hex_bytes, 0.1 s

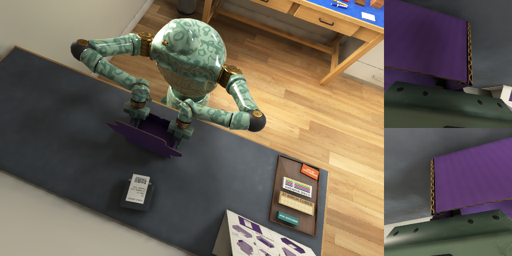R -196 926 384, -20 81 -55, 93 -1 -36, 9. L 13 923 289, -23 79 -57, 93 1 -36, 9. Base. Camera 1780, 10 92 38, 99 -10 0

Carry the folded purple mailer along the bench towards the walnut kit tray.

800800800800800800EFF800800800800800800F0780199B804
